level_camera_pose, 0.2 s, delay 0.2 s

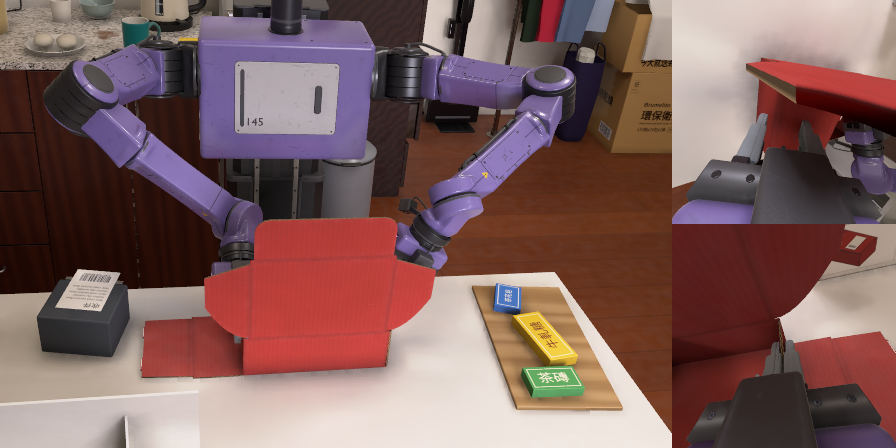R -96 817 1005, 14 55 -82, -99 1 -16, 7. L 135 769 1082, -49 87 -7, -86 -50 -14, 46. Base. Camera 873, 4 51 86, 100 -7 0
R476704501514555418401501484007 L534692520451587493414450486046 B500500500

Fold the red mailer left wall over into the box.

R476706501513555418401500484000 L531700519464593489408463487043
